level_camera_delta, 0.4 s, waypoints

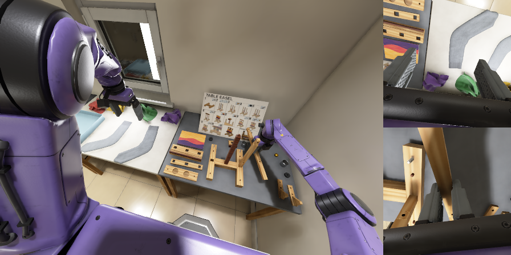R 384 670 384, -1 100 -2, 99 1 12, 19. L -267 384 395, 0 100 0, -97 0 23, 94. Base. Camera 788, 0 77 64, 100 0 0

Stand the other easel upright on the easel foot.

R430410560539449487481 L501500499 B500500500
